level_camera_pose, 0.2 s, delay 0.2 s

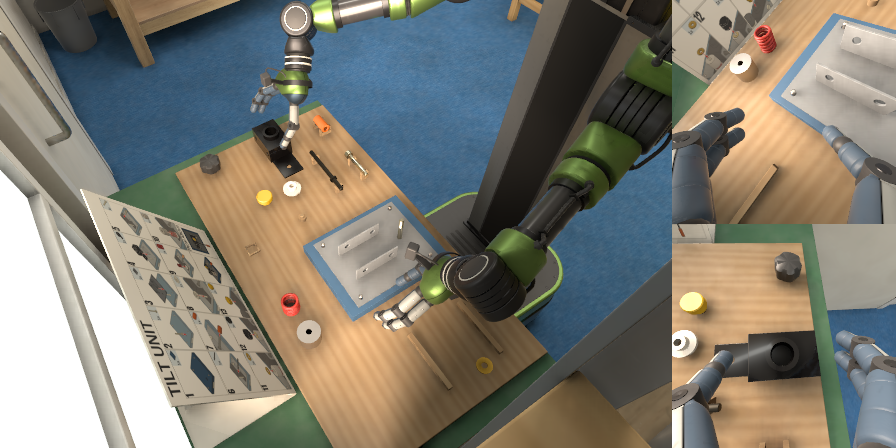R -184 800 822, -53 81 -24, -53 -10 84, 110, tips 0 -64 145, 12 62 147, -12 62 146. L 76 800 367, -64 77 4, 39 28 88, 84, tips 0 51 146, 12 -49 147, -12 -50 147. Base. Camera 886, -3 83 56, 100 4 0
R454700455447581476447490584110t500500500i500500500m500500500 L519700342436577504539528588084t500500500i500500500m500500500 B500500500

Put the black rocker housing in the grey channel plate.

R454709456447582477446489583110 L519700342436577504539528588058t500486500i500513500m500513500
